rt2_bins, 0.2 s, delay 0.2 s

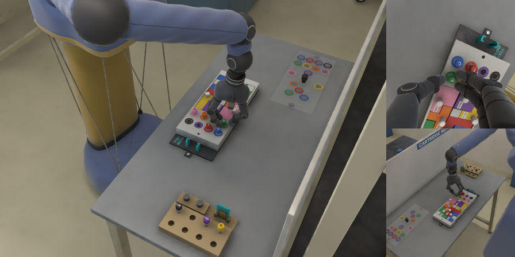R 671 -98 917, -8 -4 -100, -86 -50 9, 20, tips 0 -22 177, 15 20 178, -15 20 178. Base. Camera 1201 -902 1916, -43 52 -74, 76 65 1

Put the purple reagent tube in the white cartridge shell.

0 133 119 145 128 128 130 223 128 128 128 128 128 128 128 128 128 128 128 128
